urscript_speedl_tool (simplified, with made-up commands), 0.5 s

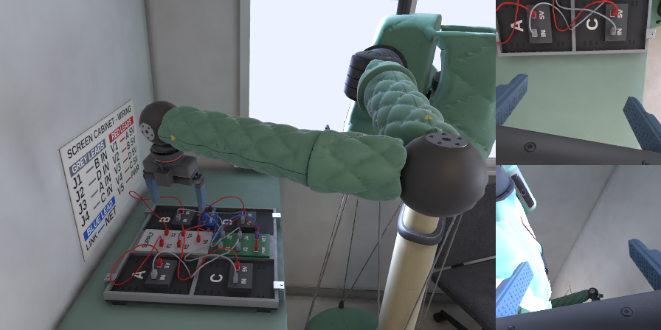R 399 485 1448, -40 -86 -32, -78 14 60, 110. L -160 425 728, 6 98 19, 95 0 -30, 110. Base. Camera 1664, 0 41 91, 100 -1 0

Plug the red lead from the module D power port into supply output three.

halt
